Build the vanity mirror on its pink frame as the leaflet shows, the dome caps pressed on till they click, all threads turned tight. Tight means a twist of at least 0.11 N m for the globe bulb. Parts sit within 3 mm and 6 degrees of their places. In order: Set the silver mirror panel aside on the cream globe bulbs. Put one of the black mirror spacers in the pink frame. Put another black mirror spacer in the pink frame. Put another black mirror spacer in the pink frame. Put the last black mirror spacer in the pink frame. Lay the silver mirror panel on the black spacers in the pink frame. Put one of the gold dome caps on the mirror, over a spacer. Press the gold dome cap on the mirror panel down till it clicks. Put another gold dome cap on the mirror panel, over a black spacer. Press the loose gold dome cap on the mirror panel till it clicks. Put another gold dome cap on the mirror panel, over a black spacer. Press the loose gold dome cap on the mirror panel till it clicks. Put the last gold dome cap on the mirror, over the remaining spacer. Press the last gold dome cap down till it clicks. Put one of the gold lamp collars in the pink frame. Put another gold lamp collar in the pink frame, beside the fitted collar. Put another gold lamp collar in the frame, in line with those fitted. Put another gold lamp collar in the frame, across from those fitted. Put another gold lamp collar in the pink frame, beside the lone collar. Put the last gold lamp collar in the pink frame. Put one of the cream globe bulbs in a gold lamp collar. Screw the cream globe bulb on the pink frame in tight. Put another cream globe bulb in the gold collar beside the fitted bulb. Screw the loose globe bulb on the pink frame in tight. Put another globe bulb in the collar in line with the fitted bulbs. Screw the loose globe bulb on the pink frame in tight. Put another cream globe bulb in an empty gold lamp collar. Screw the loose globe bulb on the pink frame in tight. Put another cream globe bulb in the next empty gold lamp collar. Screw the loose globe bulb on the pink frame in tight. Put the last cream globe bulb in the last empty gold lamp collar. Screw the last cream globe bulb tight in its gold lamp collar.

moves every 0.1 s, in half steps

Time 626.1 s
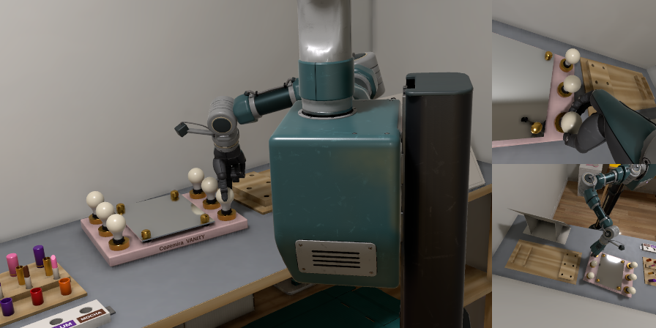C519 R482644624497597475510525596035t515521624i524571625m506571625r489542556l478542551e559569589

R505498497500620500500
R505498497502620499500
R506498494502620499500
R505498493500612500500
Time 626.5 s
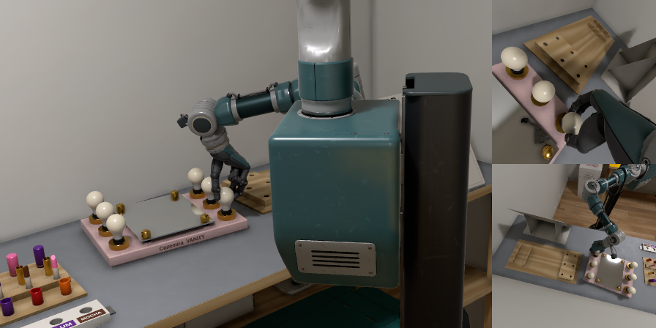C519 R482644624480597486578524558034t510522624i524570625m506572625r489542556l478542551e549574591

R505498493498598501500t508524493m500488496
R503498494497572499500t512524494i497488497
R502496495499538498500t517523494m500487496
Rt521524494
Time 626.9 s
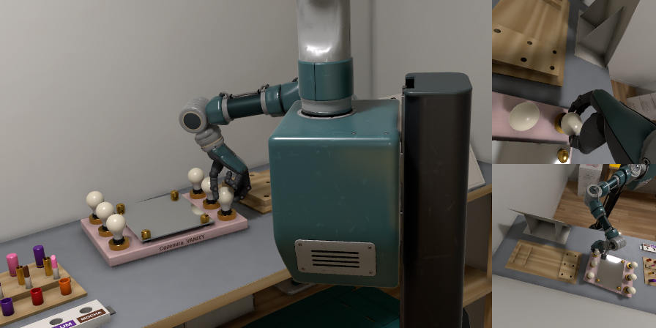C519 R483644624476597497596524514033t503523623i525570625m507572625r489543556l478542551e544576591

hold
Rt515522494i497484496m499493498
Rt511518496i498487497m500495499
Rt504507499i499495499m500498499
Rt500499500i501500500m501500500
